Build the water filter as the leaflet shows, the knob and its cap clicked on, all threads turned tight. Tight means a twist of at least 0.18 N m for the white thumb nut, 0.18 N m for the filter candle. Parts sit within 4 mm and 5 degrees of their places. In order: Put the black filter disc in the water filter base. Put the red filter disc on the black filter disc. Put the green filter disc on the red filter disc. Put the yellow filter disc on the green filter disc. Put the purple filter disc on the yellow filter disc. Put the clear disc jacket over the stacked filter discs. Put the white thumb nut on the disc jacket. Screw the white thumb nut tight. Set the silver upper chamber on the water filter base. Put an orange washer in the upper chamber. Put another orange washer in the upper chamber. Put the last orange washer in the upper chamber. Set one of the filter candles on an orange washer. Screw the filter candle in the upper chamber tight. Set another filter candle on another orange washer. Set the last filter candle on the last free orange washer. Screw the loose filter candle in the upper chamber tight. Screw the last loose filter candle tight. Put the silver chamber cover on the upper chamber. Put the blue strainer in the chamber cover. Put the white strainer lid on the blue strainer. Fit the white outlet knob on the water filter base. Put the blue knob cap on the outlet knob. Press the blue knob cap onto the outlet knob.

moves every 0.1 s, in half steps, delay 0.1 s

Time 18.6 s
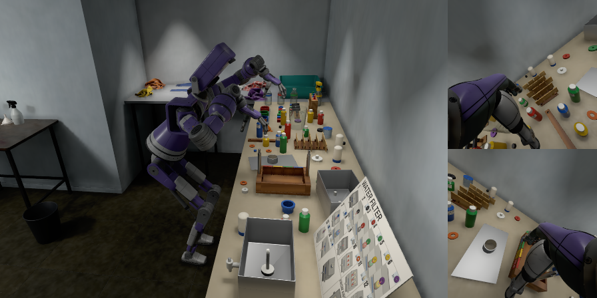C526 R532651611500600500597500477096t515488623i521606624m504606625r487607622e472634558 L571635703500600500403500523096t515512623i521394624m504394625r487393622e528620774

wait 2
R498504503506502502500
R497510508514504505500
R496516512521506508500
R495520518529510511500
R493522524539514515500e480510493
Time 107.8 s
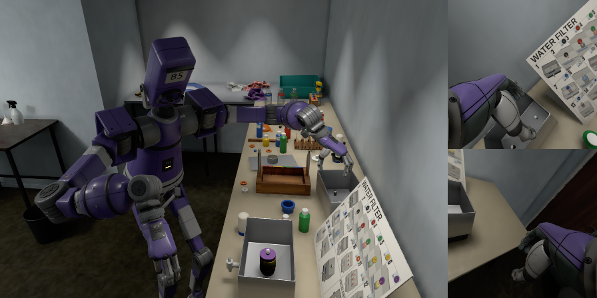C526 R457659399500600500538500407044t515517625i524576626m506577625r490540566e375628437 L596649502500600500408500540071t515497624i524411625m506410625r490460566e552621582

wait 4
L498500499
hold
hold
hold
B499501500
B496505502
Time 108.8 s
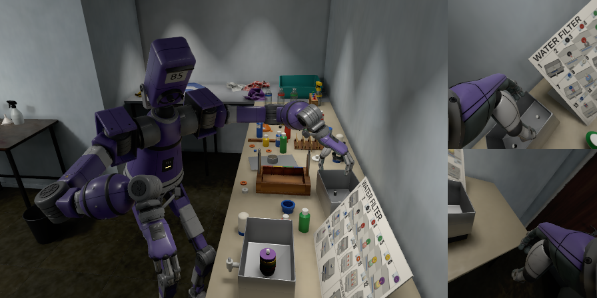C526 R457659399500600500538500407044t515517625i524576626m506577625r490540566e375628437 L596649502500600500408500540071t515497624i524411625m506410625r490460566e552621582

B492511504
B488517506
B485522507
B482526509
B479530510
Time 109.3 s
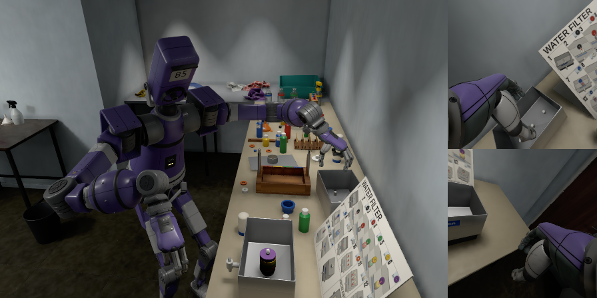C526 R463659409500600500540500408044t515517625i524576626m506577625r490540566e382628447 L600649515500600500407500538071t515497624i524411625m506410625r490460566e555621596

B477533511
B475534512
B474535513
B475535512
L498500499 B475535512
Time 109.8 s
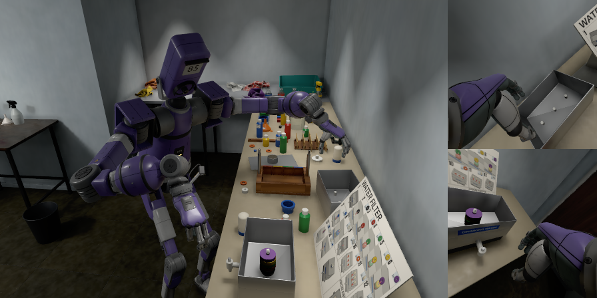C526 R476659433500600500544500410044t515517625i524576626m506577625r490540566e393628467 L608649544500600500406500534071t515497624i524411625m506410625r490460566e560621624

B476533511
B479530510
B481527509
B484523508
B487518507
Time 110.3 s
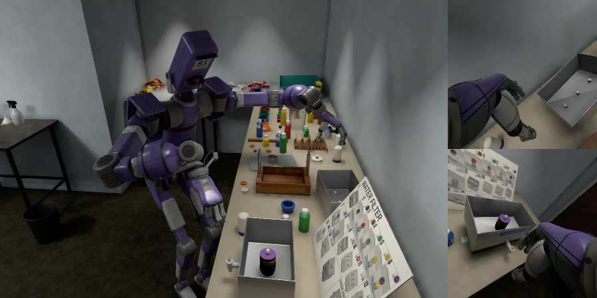C526 R487659454500600500547500412044t515517625i524576626m506577625r490540566e402628484 L614649570500600500405500530071t515497624i524411625m506410625r490460566e563621647

B491512505
B496506502
B498503501
B497505501
B494510503
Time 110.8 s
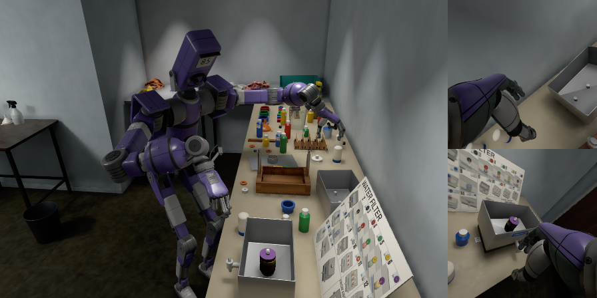C526 R490659460500600500548500412044t515517625i524576626m506577625r490540566e404628489 L615649578500600500404500529071t515497624i524411625m506410625r490460566e563621653

B491516505
B488522507
B486526509
B484530510
B482533511
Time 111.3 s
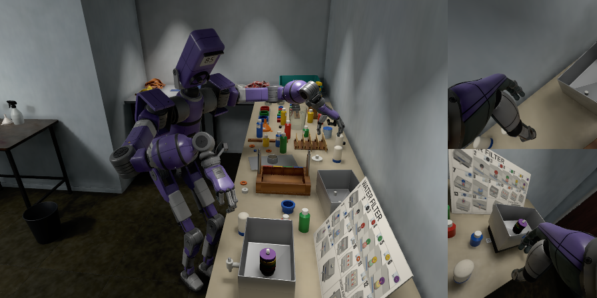C526 R497659473500600500550500414044t515517625i524576626m506577625r490540566e412628501 L620649594500600500404500526071t515497624i524411625m506410625r490460566e566621670

B480534511
B479536512
B479537512
B480536512
B481534511
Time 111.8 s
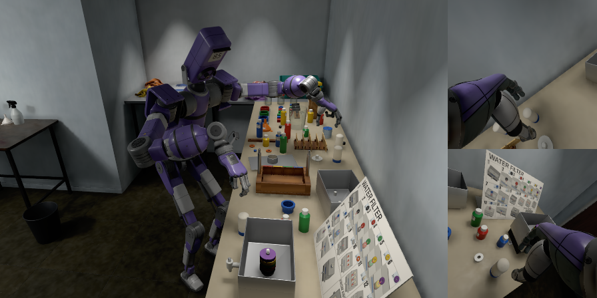C526 R509659497500600500554500416044t515517625i524576626m506577625r490540566e423628521 L626649623500600500403500522071t515497624i524411625m506410625r490460566e569621696

B482532510
B483530509
B486525508
B488521507
B491516506
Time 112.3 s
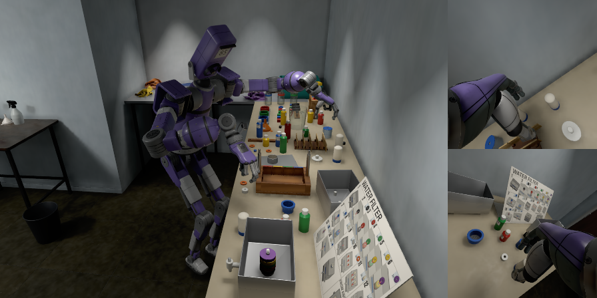C526 R518659517500600500557500418044t515517625i524576626m506577625r490540566e431628536 L631649647500600500402500519071t515497624i524411625m506410625r490460566e571621717

B494511504
hold
hold
hold
hold
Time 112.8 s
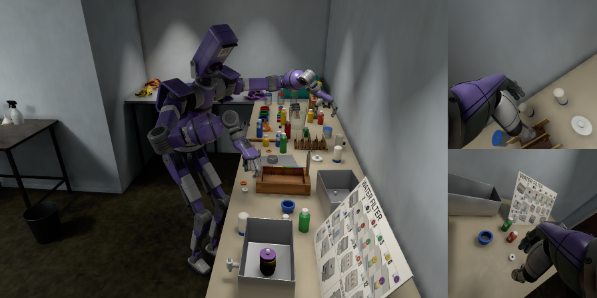C526 R520659521500600500558500418044t515517625i524576626m506577625r490540566e432628539 L632649653500600500402500518071t515497624i524411625m506410625r490460566e572621721

hold
L514514532
L530530562
L541542587
L547548601
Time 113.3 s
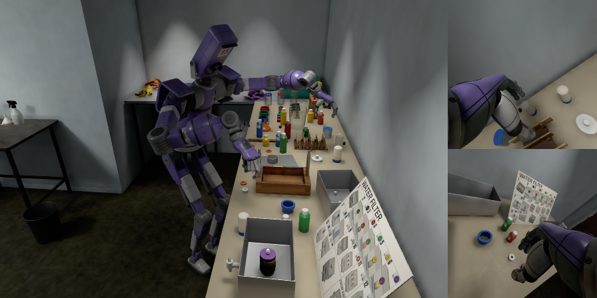C526 R520659521500600500558500418044t515517625i524576626m506577625r490540566e432628539 L636653661500600500402500518071t515497624i524411625m506410625r490460566e568620728

L551552609
L551552609
L551550609
L551552612
L549552605
